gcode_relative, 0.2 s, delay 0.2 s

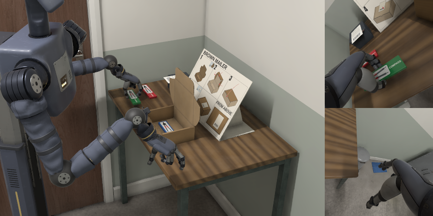R 506 -78 129, 0 0 -100, 100 0 0, 96, tips 15 -12 123, 24 105 124, 6 106 125, -10 40 66, -21 39 59. L 227 593 38, 0 0 -100, -87 -49 0, 37, tips 15 -21 124, 23 -73 125, 7 -73 125, -10 -43 56, -22 -42 51. Base. Camera 723 -1424 1140, -15 86 -49, 99 17 0

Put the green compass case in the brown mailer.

T2 G91 G1 X25.1 Y-31.1 Z18.1 A0.0 B-0.1 C0.5 S21.6
